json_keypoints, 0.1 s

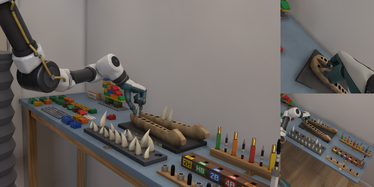R 572 -316 876, -2 -22 -97, 88 -46 8, 0, tips 15 38 123, 16 58 125, 6 45 63, -10 43 56, -22 42 51. Base. Camera -510 -860 1195, 88 43 -20, 45 -89 4
{"arm": {"points": [574.6, -289.3, 992.5, 562.9, -311.4, 874.7, 580.6, -320.6, 876.4], "thumb": [14.6, 37.9, 122.8], "index": [16.1, 57.7, 125.3], "middle": [6.3, 44.7, 63.1], "ring": [-9.9, 43.0, 56.0], "little": [-21.5, 41.9, 50.8]}, "base": [0.0, 0.0, 0.000]}

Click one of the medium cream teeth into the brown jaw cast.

{"arm": {"points": [575.8, -289.4, 996.6, 564.3, -311.7, 878.8, 582.0, -320.8, 880.5], "thumb": [18.7, 65.9, 109.8], "index": [22.2, 27.8, 110.3], "middle": [6.7, 44.6, 63.5], "ring": [-9.9, 43.3, 56.4], "little": [-21.1, 42.0, 50.8]}, "base": [0.1, 0.0, 0.000]}
